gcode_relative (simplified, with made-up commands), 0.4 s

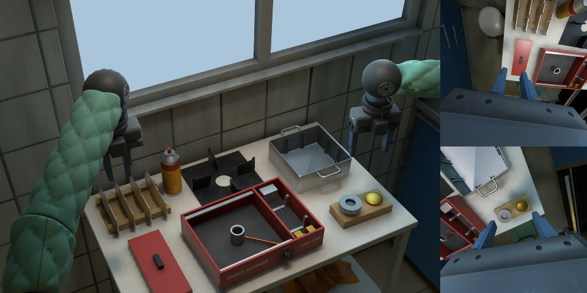R 696 -107 1010, 0 -1 -100, -17 -99 1, 76. L 720 510 1114, 0 0 -100, 2 -100 0, 28. Camera -254 630 1985, 72 -26 -64, -35 -94 -1

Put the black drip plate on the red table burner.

T1 G91 G1 X-27.0 Y41.3 Z-72.3 A-0.2 B0.3 C-8.7 S76.0
T2 G91 G1 X29.6 Y-75.4 Z-47.8 A0.1 B0.2 C1.0 S28.1
